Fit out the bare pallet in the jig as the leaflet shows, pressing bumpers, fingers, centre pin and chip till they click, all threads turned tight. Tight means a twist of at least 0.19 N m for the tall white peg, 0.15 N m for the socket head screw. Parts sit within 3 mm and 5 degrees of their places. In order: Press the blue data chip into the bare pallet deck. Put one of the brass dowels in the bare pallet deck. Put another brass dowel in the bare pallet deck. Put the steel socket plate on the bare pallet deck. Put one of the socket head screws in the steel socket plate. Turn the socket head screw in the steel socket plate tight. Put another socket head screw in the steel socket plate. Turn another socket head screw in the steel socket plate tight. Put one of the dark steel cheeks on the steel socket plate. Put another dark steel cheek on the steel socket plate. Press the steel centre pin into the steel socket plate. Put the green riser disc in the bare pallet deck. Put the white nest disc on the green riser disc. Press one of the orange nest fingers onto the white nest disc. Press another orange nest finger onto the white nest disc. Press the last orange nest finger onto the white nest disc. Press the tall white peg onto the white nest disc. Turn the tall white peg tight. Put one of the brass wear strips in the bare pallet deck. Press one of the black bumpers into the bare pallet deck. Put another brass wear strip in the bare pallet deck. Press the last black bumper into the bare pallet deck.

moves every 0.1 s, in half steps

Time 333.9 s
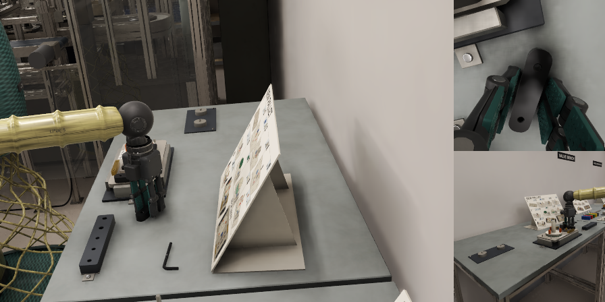C525 R437662531500600500588500452028e322593497

hold
hold
R499496504
R499484502
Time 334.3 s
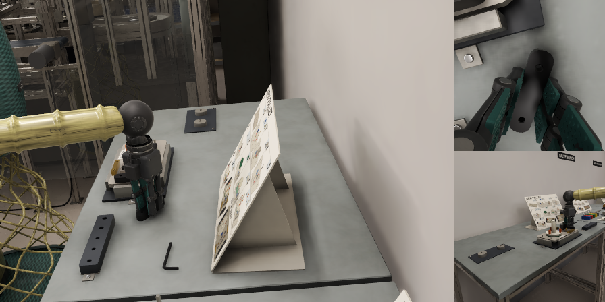C525 R437661531500600500588500452024e322593497

R501474498
R508472486
R518478471
R525490457
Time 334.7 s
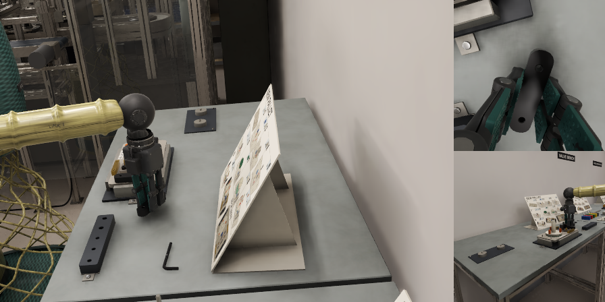C525 R440656527500600500588500452024e323592497

R526502452
R523514460
R517522473
R506522487
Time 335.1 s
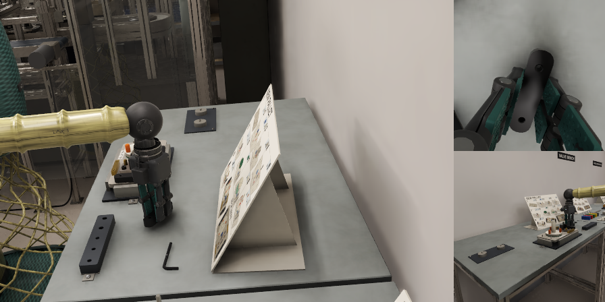C525 R445659519499600500588501452024e326592499

R500518497
R499514502
R499510504
hold
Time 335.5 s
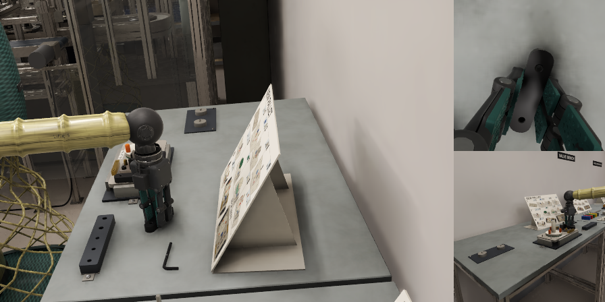C525 R445662518500600500588500452024e326592499

hold
R498502506499500502513
hold
hold
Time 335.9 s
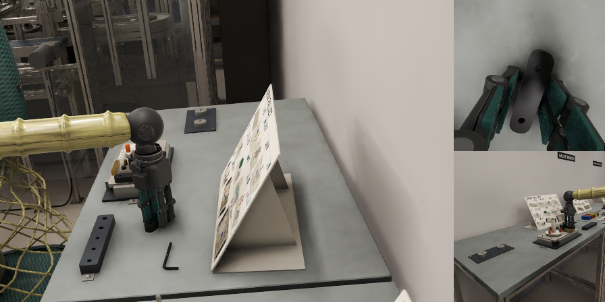C525 R445662519499600500588500452036e326592499

R499502502
R499496502
R499482502
R499466502
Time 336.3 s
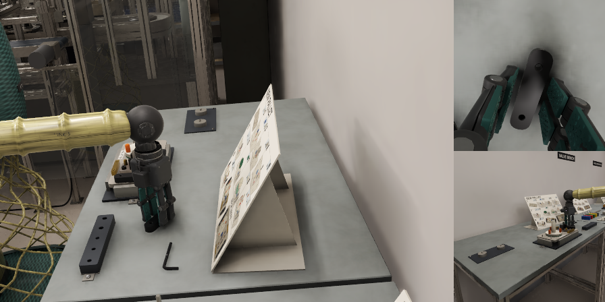C525 R445659519499600499588500452037e326592499

R498458503
R499460504
R499478504500500500500
hold
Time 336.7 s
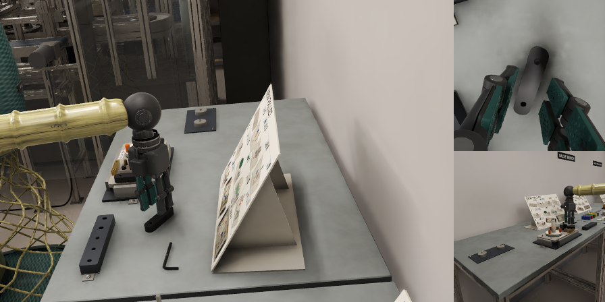C525 R445653519500600500588500452037e326591498

R499500502
hold
R499500502500506500540
R499498502500532500540
R499494502500556500540
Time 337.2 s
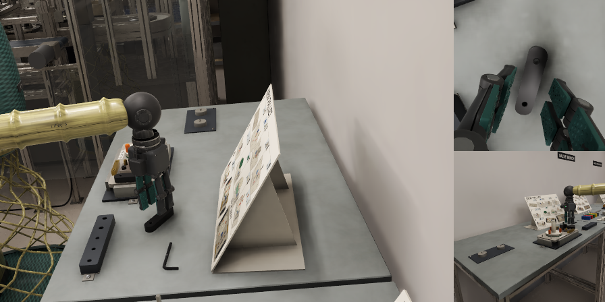C525 R445653519499600500585500448042e326591498

R500492503500568500540
R500494503501568498536
R499500502501568498500
R499506502500568500500
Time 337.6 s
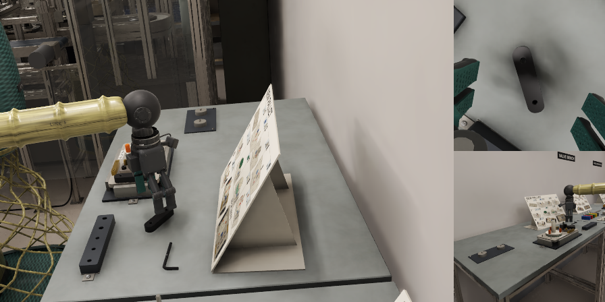C525 R445651519500600500544500410112e326590498

R499510502500568500500e501508498
R500510503500568500500e501508498
R499510502500568500500e501506498
R499508502500568500500e501502498
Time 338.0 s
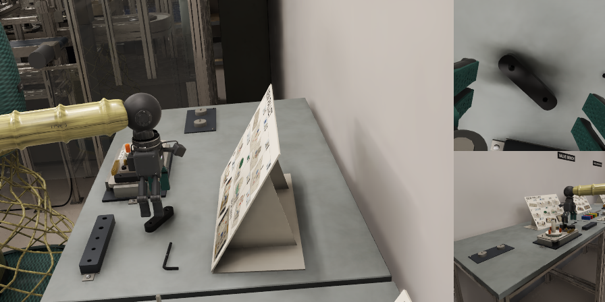C525 R445653519500600500493500400111e326591498

R499510502500570500500e500504500
R500512503500562500500
R500520503500536500500
R499526502
